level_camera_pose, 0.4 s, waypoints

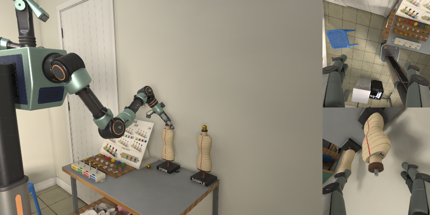R 45 304 1239, 59 80 12, -16 -3 99, 116, tips 0 -68 146, 12 66 148, -12 66 147. L -738 103 1364, 0 100 0, 87 0 -50, 126, tips 0 75 145, 12 -74 147, -12 -74 147. Base. Camera 591, 0 16 99, 100 2 0
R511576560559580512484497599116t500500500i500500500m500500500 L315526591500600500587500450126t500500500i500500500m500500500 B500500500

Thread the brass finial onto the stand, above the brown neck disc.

R509568560554580526460497592089t500511500i500482499m500482499
